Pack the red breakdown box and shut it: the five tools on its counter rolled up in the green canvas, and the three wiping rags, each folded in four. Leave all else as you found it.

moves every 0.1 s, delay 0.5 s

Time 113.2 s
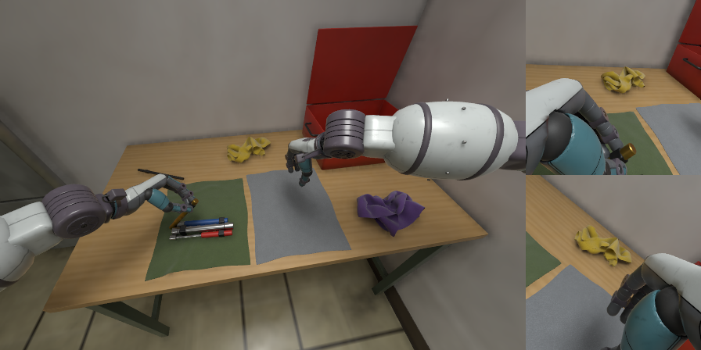C546 R528621364500600500468500595044t521526653i530591654m506590654e646554300 L445627341565576506509500400009t522459653i529428655m506429654e336576223 E488545

L515511501498500515500t503475491i500520492m500505497
L514512501498501515500e515509532
L513513500498501515500e515508531
L511512501499500515500e517508531
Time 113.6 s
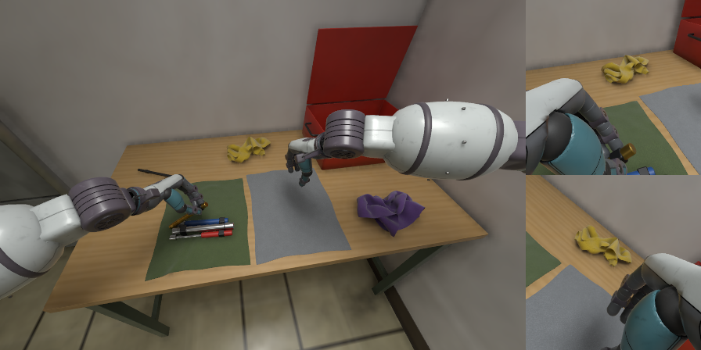C546 R528621364500600500468500595044t521526653i530591654m506590654e646554300 L451631341548587504508500400009t522459653i529428655m506429654e340582233 E488545

L511513500499500515500e518509530
L510513500498500515500e519508530
L509514500498501514500e518508526
L507516500499501511500e515508519
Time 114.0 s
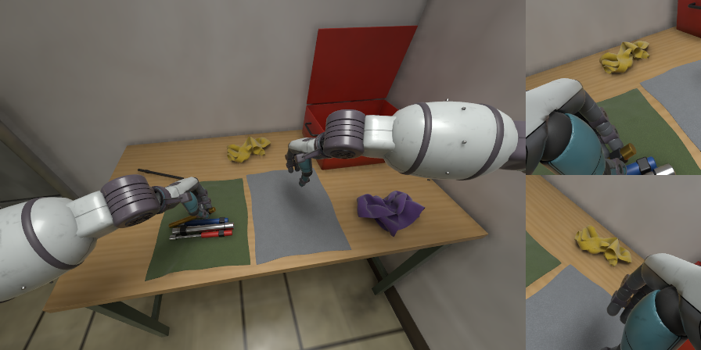C546 R528621364500600500468500595044t521526653i530591654m506590654e646554300 L455636341530595502508500400009t522458653i529428655m506429653e346586244 E488545

L505516500499501507500e511508512
L503514499499500504500e507507507
L501511499500500503500e505505504
L501509499500500502500
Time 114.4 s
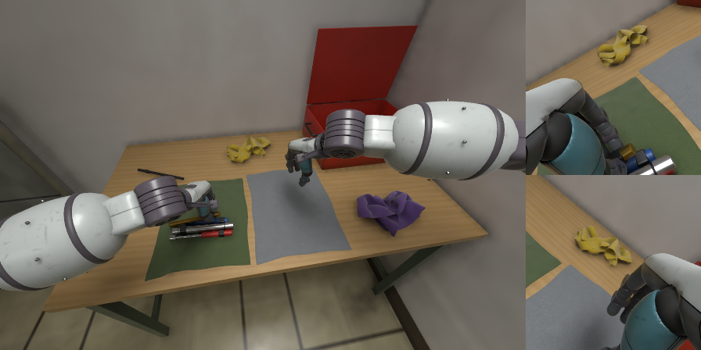C546 R528621364500600500468500595044t521526653i530591654m506590654e646554300 L458641342510599501509500400009t521458653i529428655m506429653e353590256 E488545

L501506500
hold
hold
Lt503477492i500519492m500504499
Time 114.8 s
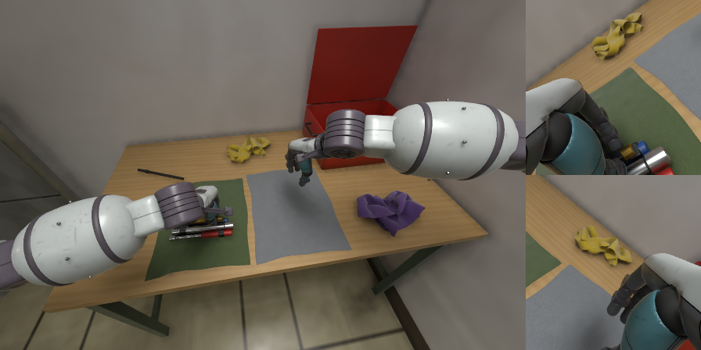C546 R528621364500600500468500595044t521526653i530591654m506590654e646554300 L459647342501600500509500400009t522458653i529428655m506429653e357593262 E488545

L500504500t501489497i500509497m500502500
L500502500t500500499i499500500m500500499
Lt500501500i499500500m500500499
Li500499500m500499500
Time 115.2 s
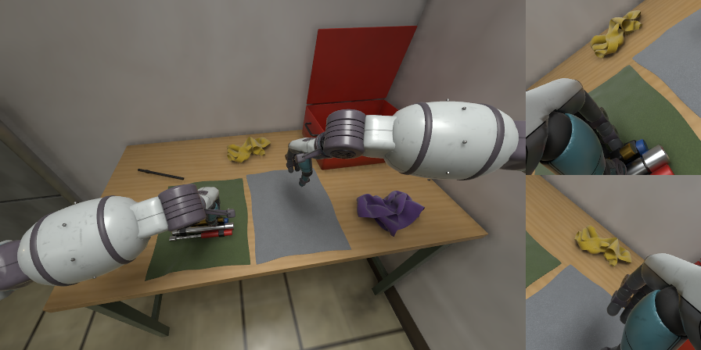C546 R528621364500600500468500595044t521526653i530591654m506590654e646554301 L460648342500600500508500400009t521458653i529428655m506429653e358594263 E488545

Lt501500500
Lt501500500i500498500m500498501
Lt500504500i500494499m500494500
Lt500505500i500493499m500493500
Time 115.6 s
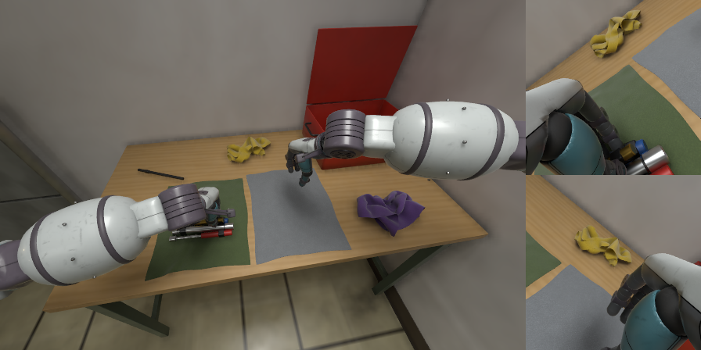C546 R528621364500600500468500595044t521526653i530591654m506590654e646554300 L460648342500600500508500400012t521460653i529427655m506429653e358594263 E488545

Li501496500m500495501
Lt501503500
Lm500499501
Lt501499500
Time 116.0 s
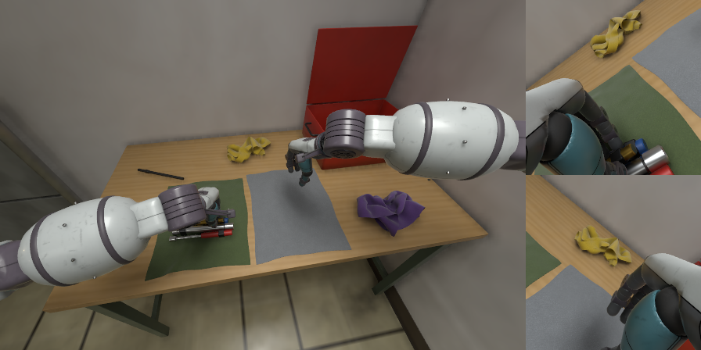C546 R528621364500600500468500595044t521526653i530591654m506590654e646554300 L460648342500600500508500400015t521461653i529425655m506427653e358594263 E488545

hold
hold
L500495500t500500501m500499500
L500489500t500502501i500498500m500497500
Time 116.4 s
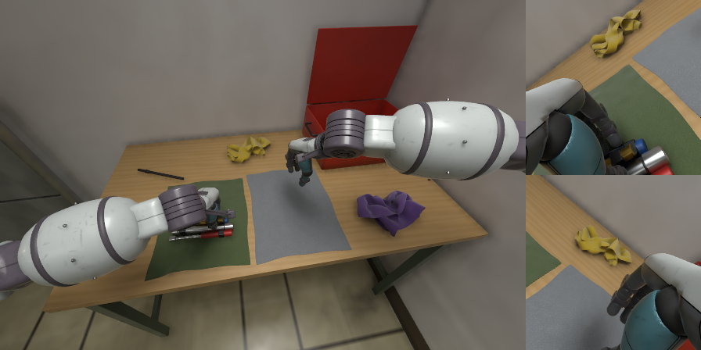C546 R528621364500600500468500595044t521526653i530591654m506590654e646554300 L460648342500600500508500400025t521466653i530420655m506421654e358594262 E488545

L499482501500501500500t500502500
L498479502t500500499m500499500
L491476507500502500500t500502500i500496500m500497500e493483501
L483476513500504500500t500501500i500499500m500499500
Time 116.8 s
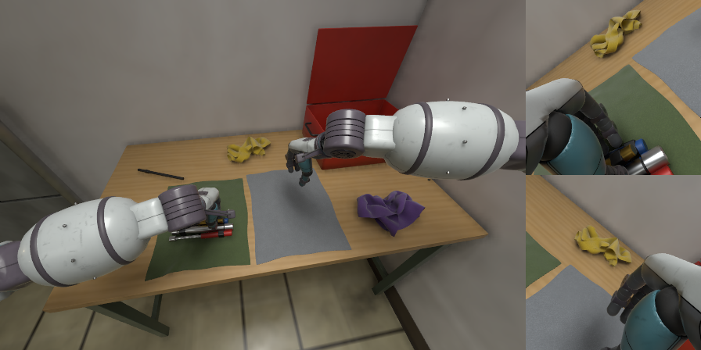C546 R528621364500600500468500595044t521526653i530591654m506590654e646554300 L460648342500600500508500400025t522466653i530420655m506421654e358594262 E488545

L471480522500505500500t500504500i500496500m500496500
L463486528500506500500t500501500i500499500m500499500
L459491532500505499500t500503500i500496500m500496500
L457493533500505499500t500501500i500499500m500499500e486482487
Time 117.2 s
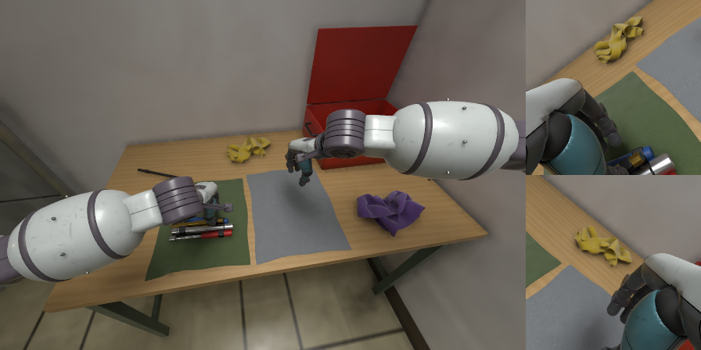C546 R528621364500600500468500595044t521526653i530591654m506590654e646554300 L459641342500600500507500400028t521467653i530418655m506418655e357591263 E488545

L457497533500505500500t500502500i500498500m500497500e489483490
L458497532501505500500
L465499527500504500500m500499500
L473500520500503499500t500501500
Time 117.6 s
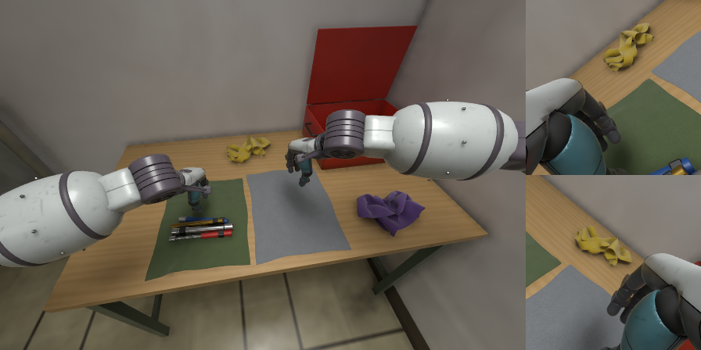C546 R528621364500600500468500595044t521526653i530591654m506590654e646554300 L447634351499600500500500400034t521470653i530415655m506415655e352584260 E488545

L485499512
L494499504501500500500
hold
hold
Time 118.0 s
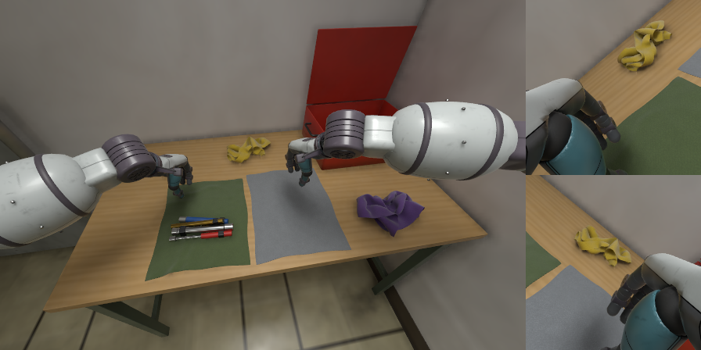C546 R528622364500600500468500595044t521526653i530591654m506590654e646554300 L431633364500600500493500400039t521471653i530412655m506412655e348578256 E488545

hold
Lt500502500i499498500
Lt500510502i498487502m500511493
Lt500524502i495474501m501524474
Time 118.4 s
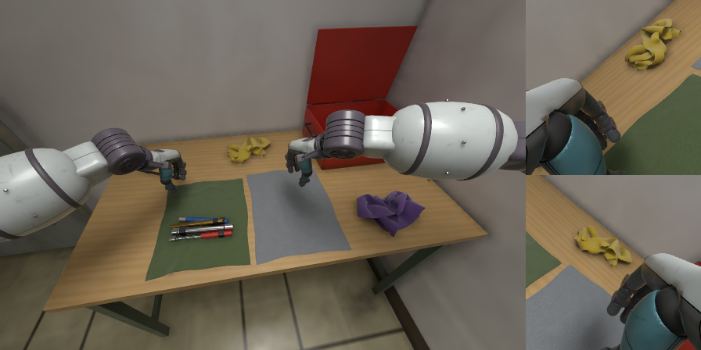C546 R528622364500600500468500595044t521526653i530591654m506590654e646554300 L426633369500600500491500400039t521472653i530412655m506412655e347576255 E488545

Lt500533500i493466498m502531453
Lt501526498i494476497m502521455
Lt501519496i497485496m501508473
Li499494498m501502489
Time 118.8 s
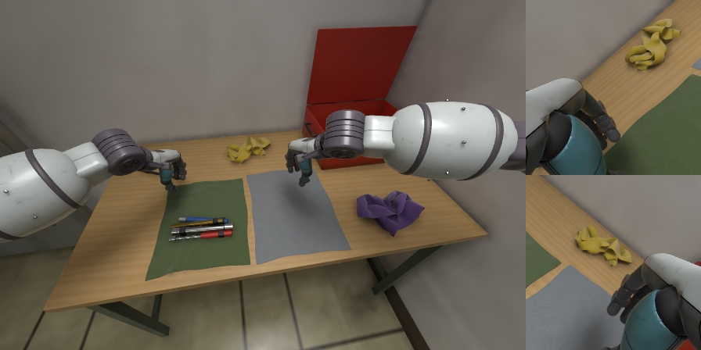C546 R528622364500600500468500595044t521526653i530591654m506590654e646554300 L426633368500600500491500400041t521473653i530411655m506412654e347576255 E488545

Lm501500493
Lm500500494
Lm500499496
hold
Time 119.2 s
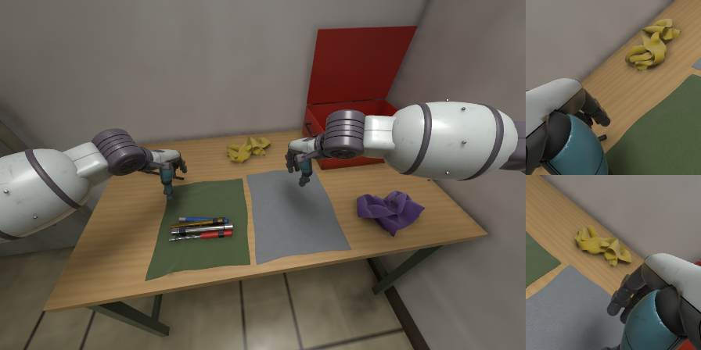C546 R528622364500600500468500595044t521526653i530591654m506590654e646554300 L426633368500600500491500400076t521507654i522374654m508446604e347576255 E488545

hold
L497500502t500493502i500502501
L494500505500501500500t500489502i500505501
L491500507t499487501i499508501
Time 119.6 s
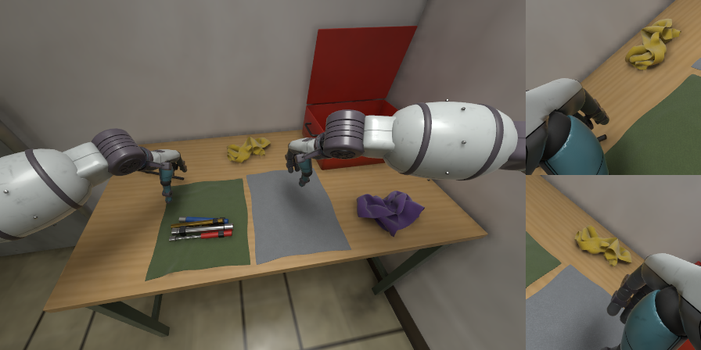C546 R528622364500600500468500595044t521526653i530591654m506590654e646554300 L426633368500600500491500400084t522514652i522373654m508446594e347576255 E488545

L489501509500502500500t499488500i499509500
L488501510t500489500i500510500
L487500510500502500500t500490500i500510500
L488500509t500491498i500510500
L487501510500502500500t501490492i500510495
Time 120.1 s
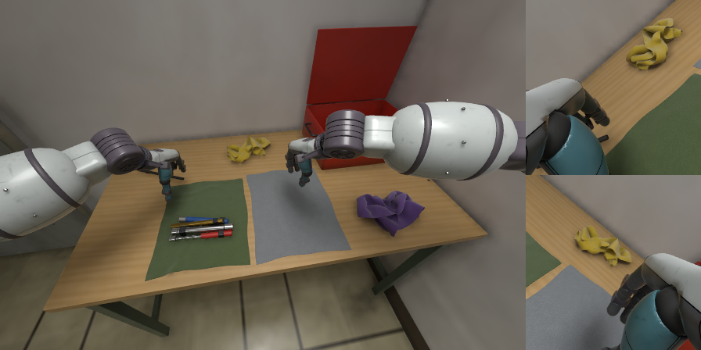C546 R528622364500600500468500595044t521526653i530591654m506590654e646554300 L424633370500600500490500400074t522506653i522377655m508445593e347576255 E488545

L488501510t502489485i501510490
L487501510500502500500t502490482i502509485e499496502
L488501510t502494488i503509486e499496502
L488502510501502500500t500494495i502509491e500497502
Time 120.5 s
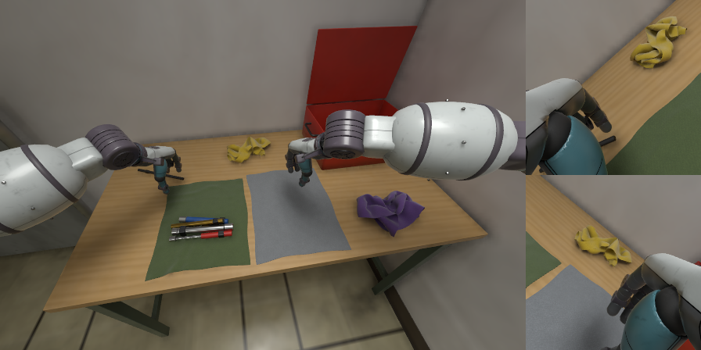C546 R528622364500600500468500595044t521526653i530591654m506590654e646554300 L419633374500600500488500401053t521492653i521390655m508445593e347576255 E488545

L488500510t500492498i502509496
L488502509500501500500t500490499i501509499
L488502510500501500500i500505500
L488502510500502500500t500499500i500505500
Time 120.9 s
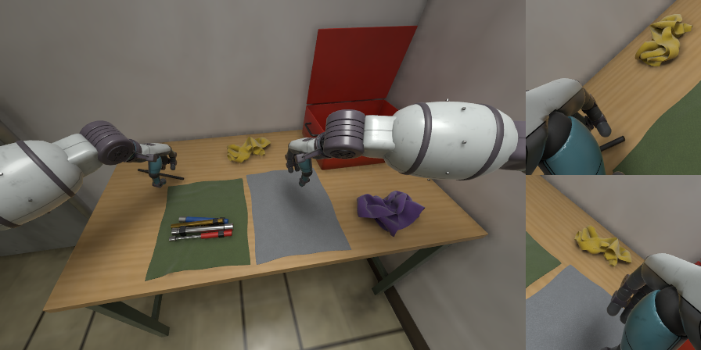C546 R528621364500600500468500595044t521526653i530591654m506590654e646553300 L415633377500600499485499401031t524477636i523405641m508445593e347574256 E488545

L488502510t500501500
L489503510500502500500t500500501
L488503510t500497500
L488503510501502500500t500500499i500501500
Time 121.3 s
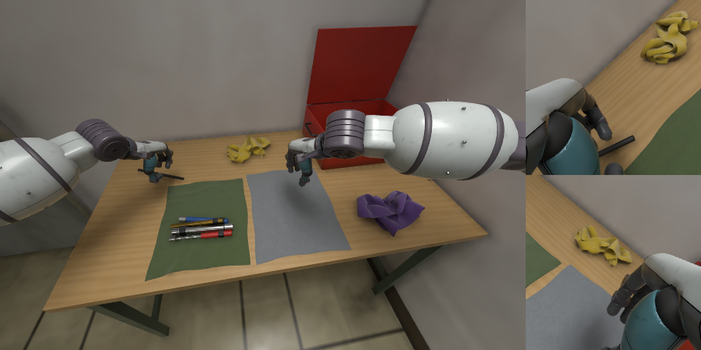C546 R528621364500600500468500595044t521526653i530591654m506590654e646554300 L410634381500600500484500401016t524468633i526416635m508445593e347574257 E488545

L488503510t501496498i501505498m500500498
L489504510500501500500t500498500i500499500m500501500
L489504510500501500500t500498500i500502499m500500499
L489504511500502500500t500500501i500498501m500500501
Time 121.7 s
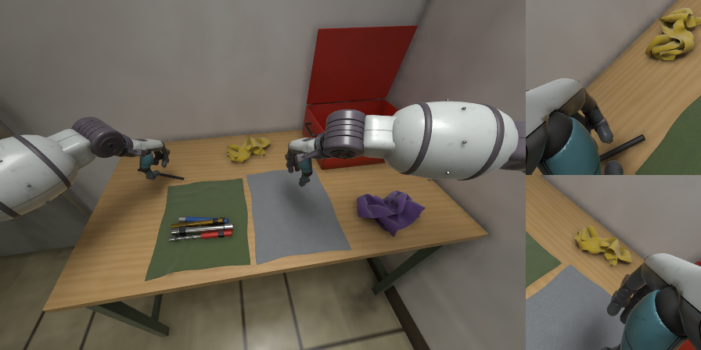C546 R528621364500600500468500595044t521526653i530591654m506590654e646554300 L405635386500600500481500402014t524467634i526420635m509445593e348574258 E488545

L489504511i500499501
L490505511500501500500
L490506510500501501500
L490506510
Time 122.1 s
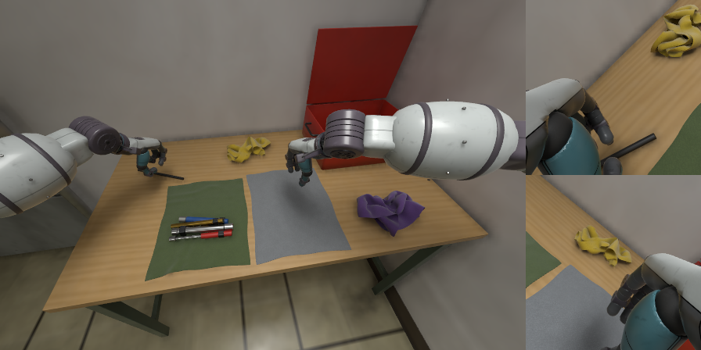C546 R528621364500600500468500595044t521526653i530591654m506590654e646554300 L401636390500600500479500402009t524464633i526421634m509446592e349574260 E488545

L491506510501502500500e503499506
L492507510
L493508509
L495508508
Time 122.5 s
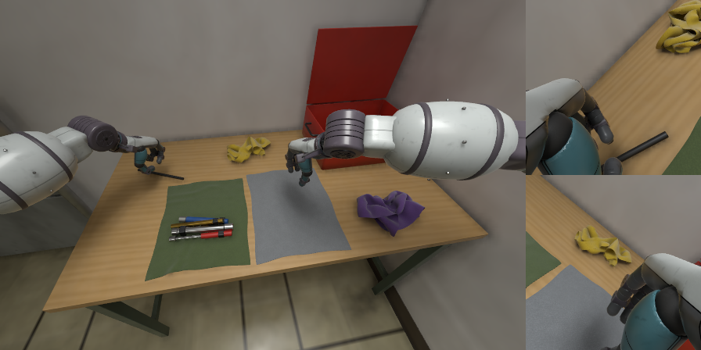C546 R528621364500600500468500595044t521526653i530591654m506590654e646554300 L397638394500600500477500403010t524464633i526420635m509446593e350575262 E488545

L495509506
L496510505500501500500
L496510505
L497510505
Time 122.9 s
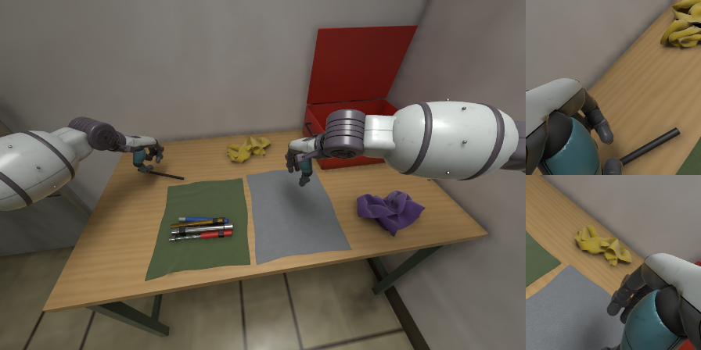C546 R528621364500600500468500595044t521526653i530591654m506590654e646554300 L393641398500600500475500403010t524464633i526420635m509446593e352575265 E488545

L497511504500500501500
L498511504
L498509503
L499507503
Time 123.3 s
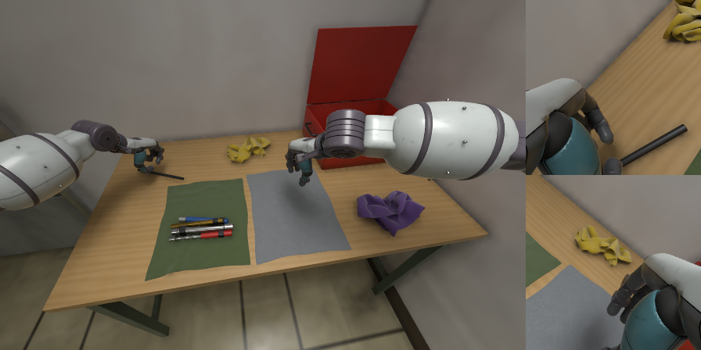C546 R528621364500600500468500595044t521526653i530591654m506590654e646554300 L391644401501600500474500403010t524464633i526420635m509446593e354577267 E488545

hold
hold
hold
L500504501
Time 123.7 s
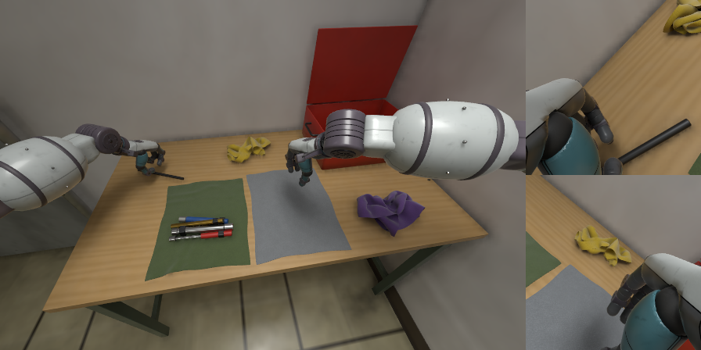C546 R528621364500600500468500595044t521526653i530591654m506590654e646554300 L390649402500600500474500403010t524464633i526420635m509446593e355579268 E488545

L499508502
L499514503
L499516503
L500516502
L499513501
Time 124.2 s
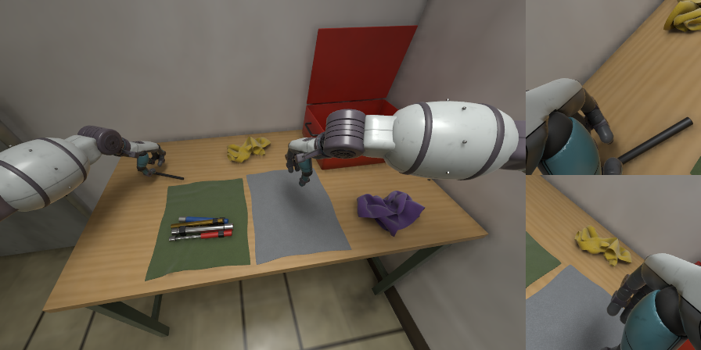C546 R528621364500600500468500595044t521526653i530591654m506590654e646554300 L390650403500600500474500403010t524464633i526420635m509446593e356580269 E488545

L500510500
L500510500e501501501
L500509500
L500508500
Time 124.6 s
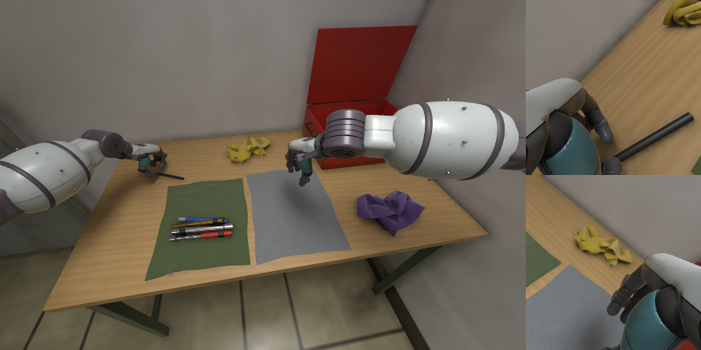C546 R528621364500600500468500595044t521526653i530591654m506590654e646554300 L390655404500600500474500403010t524464633i526420635m509446593e358582270 E488545

hold
Li499498501
hold
Li499498502
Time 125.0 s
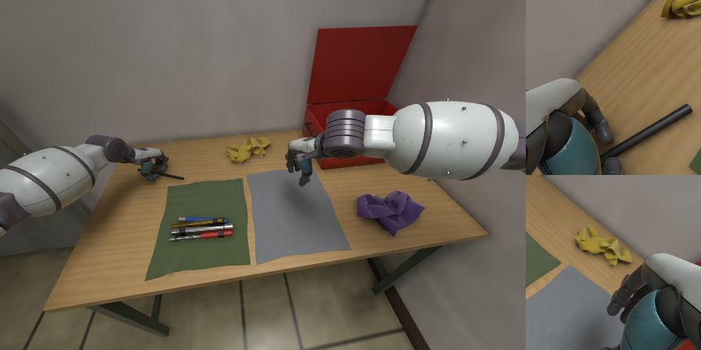C546 R528621364500600500468500595044t521526653i530591654m506590654e646554300 L390659404500600500474500403010t524464633i526420635m509446593e359584270 E488545

hold
Lt500497501i500502502
Lt500496500i500503501
Lt500496500i500504501
Lt500497500i500504501
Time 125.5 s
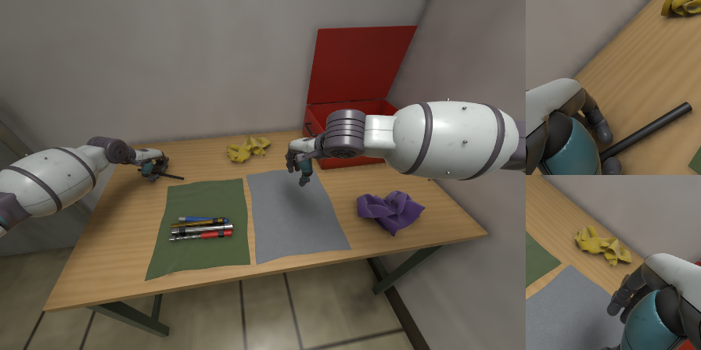C546 R528621364500600500468500595044t521526653i530591654m506590654e646554301 L390660405500600501474501403010t524464633i526421634m509446593e359584271 E488545

Li500504501
Lt500498500i500503501
Lt500502500i500504501
hold
Li500503501
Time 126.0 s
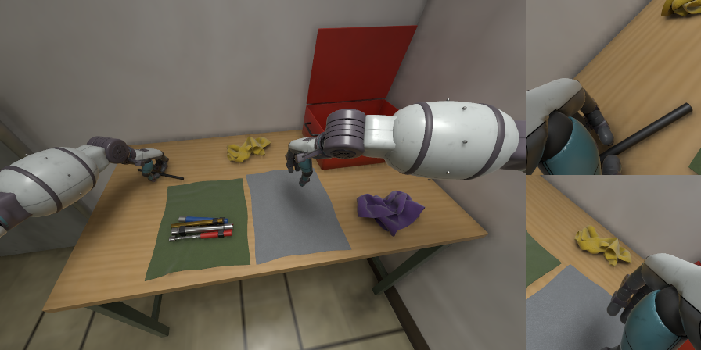C546 R528621364500600500468500595044t521526653i530591654m506590654e646554300 L390660405500600501474501403005t524460633i527424634m509446593e359584271 E488545

Li500503501
Li500503501
Lt500499500i500499501
Lt500495499i500501500m500500499
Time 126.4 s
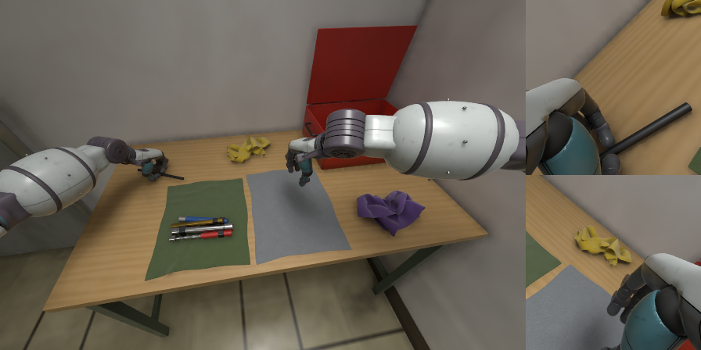C546 R528621364500600500468500595044t521526653i530591654m506590654e646554300 L390660405500600501474501403002t524460633i527429634m509446593e359584271 E488545

Lt501492498i501504498m500500496
Lt501491497i501506497
Lm500500496
Li501507498m500500496
Li501506498m500500496
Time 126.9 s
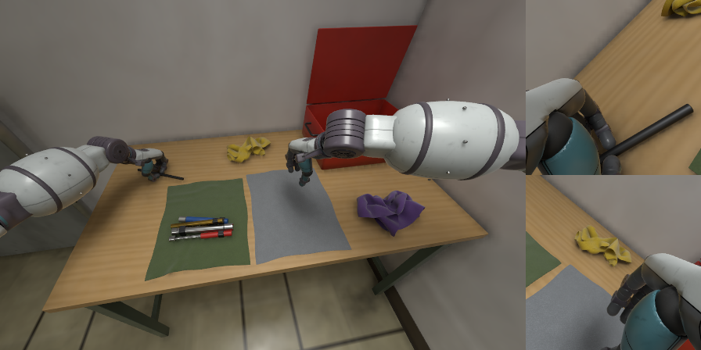C546 R528621364500600500468500595044t521526653i530591654m506590654e646554300 L390660405500600501474501403002t524461633i527431634m509446593e359584271 E488545

Lm500500496
Lm500500496
hold
Lm500500496
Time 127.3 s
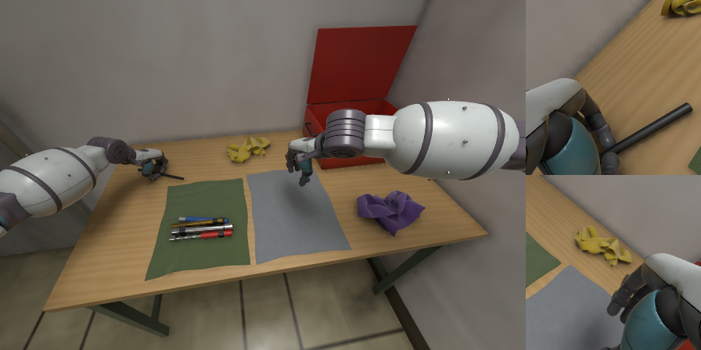C546 R528621364500600500468500595044t521526653i530591654m506590654e646554300 L390660405500600501474501403000t524457632i528431633m509445588e359584271 E488545

hold
hold
L499503499m500499499
L499502499
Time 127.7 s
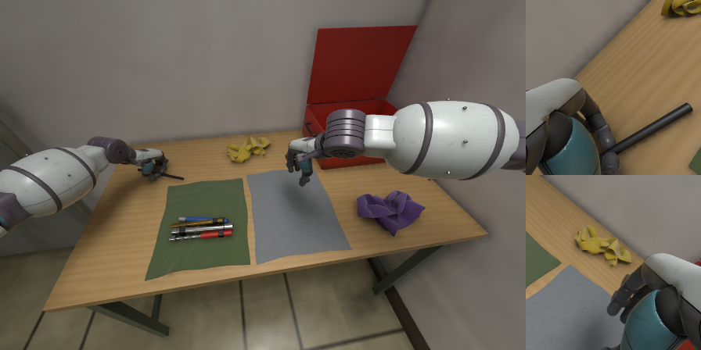C546 R528621364500600500468500595044t521526653i530591654m506590654e646554300 L390660405500600501474501403000t524457632i528431634m509445583e359584271 E488545

L499499499
L499496499
L500494500t501493497i501507497
L500492501
L501491500
L500491500
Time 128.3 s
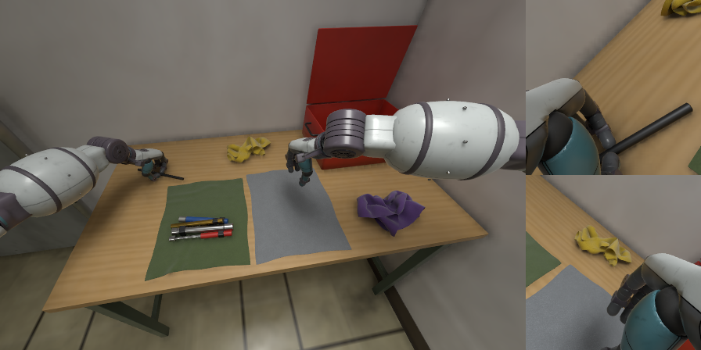C546 R528621364500600500468500595044t521526653i530591654m506590654e646554300 L390660404500600500474500403000t524457632i528431634m509445579e359584271 E488545

L500491500t501493498i502508496
L500492500
L500493500
L500495500
